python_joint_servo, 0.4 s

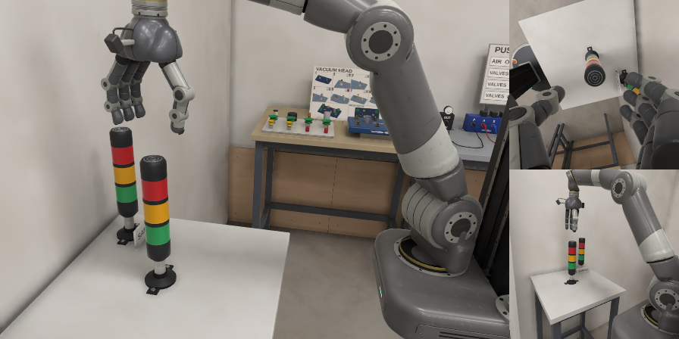R joints -20 24 -21 56 -34 122 -21, 635 73 384, 4 -1 -100, 95 -32 4, 93, tips 0 -58 176, 30 57 178, 0 58 178, -30 57 178. Torso joints 673. Base. Camera 338 769 591, 13 -91 -39, -99 -16 4
arm.servo_j([-0.356, 0.420, -0.372, 0.982, -0.592, 2.131, -0.373])
arm.gripper.move(0.093)
arm.move_thumb(0.000, -0.058, 0.176)
arm.move_index(0.030, 0.057, 0.178)
arm.move_middle(0.000, 0.058, 0.178)
arm.move_ring(-0.030, 0.057, 0.178)
torso.move(0.673)
base.move(0.000, 0.000, 0.000)

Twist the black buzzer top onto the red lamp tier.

arm.servo_j([-0.340, 0.447, -0.373, 0.893, -0.649, 2.242, -0.442])
arm.move_thumb(0.000, -0.059, 0.176)
arm.move_ring(-0.030, 0.058, 0.178)
